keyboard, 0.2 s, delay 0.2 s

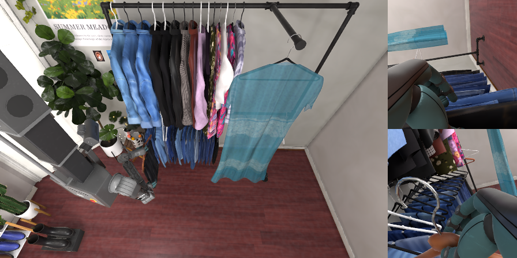R -458 1323 907, 6 53 85, 100 -5 -4, 14, tips 15 32 124, 24 61 125, 6 60 125, -10 43 56. L -437 1750 768, 25 45 86, -97 14 21, 42, tips 15 -18 124, 21 -75 126, 4 -75 125, -13 -76 122. Base. Camera 2285, -1 77 64, 100 1 0

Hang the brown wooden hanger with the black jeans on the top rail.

R> x14 L> a2 r3 s14
